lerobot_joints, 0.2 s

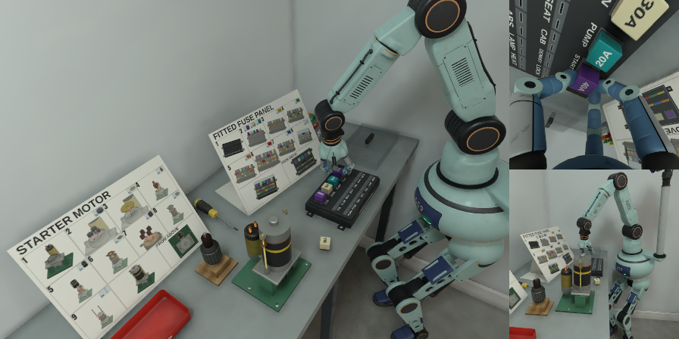R joints 13 14 122 -16 43 43, 317 -134 71, -18 -19 -97, 72 -69 0, 14, tips 0 -33 146, 3 4 145, -6 4 145. Torso joints 208. Base. Camera 651 717 774, -5 -80 -60, -99 14 -10
{"j1.pos": 12.8, "j2.pos": 13.6, "j3.pos": 122.5, "j4.pos": -15.6, "j5.pos": 43.0, "j6.pos": 43.3, "grip.pos": 10, "thumb_x.pos": 0.0, "thumb_y.pos": -33.0, "thumb_z.pos": 145.7, "index_x.pos": 3.3, "index_y.pos": 4.3, "index_z.pos": 144.6, "middle_x.pos": -5.9, "middle_y.pos": 4.0, "middle_z.pos": 145.5, "t1.pos": 207.5, "forward.pos": 0.0, "left.pos": 0.0, "turn_left.pos": 0.0}

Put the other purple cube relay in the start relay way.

{"j1.pos": 12.8, "j2.pos": 14.3, "j3.pos": 122.5, "j4.pos": -15.9, "j5.pos": 42.4, "j6.pos": 43.6, "grip.pos": 25, "thumb_x.pos": 0.0, "thumb_y.pos": 3.6, "thumb_z.pos": 126.9, "index_x.pos": -32.9, "index_y.pos": -18.6, "index_z.pos": 102.7, "middle_x.pos": 30.8, "middle_y.pos": -17.8, "middle_z.pos": 103.5, "t1.pos": 207.5, "forward.pos": 0.0, "left.pos": -0.2, "turn_left.pos": 0.0}
